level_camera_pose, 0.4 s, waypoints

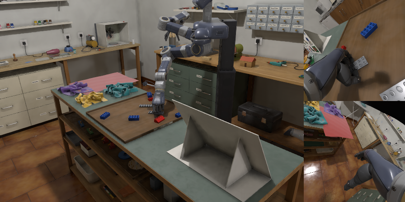R 170 397 2351, 0 100 0, -99 0 13, 96, tips 15 -12 123, 21 106 124, 4 106 125, -13 107 122, -28 104 102. L -4 703 1441, 0 100 0, 21 0 98, 15, tips 17 -25 106, 17 -67 108, 6 -43 72, -10 -40 64, -21 -39 57. Base. Camera 707, -2 39 92, 100 5 0
R543599838500600500401500513096t500500500i500500500m500500500r500500500l500500500 L499676610500600500521500598015t500500500i500500500m500500500r500500500l500500500 B500500500

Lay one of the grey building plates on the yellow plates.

L501665608499600500520500598001t500493498i501508497m500500495r500500496l501499497
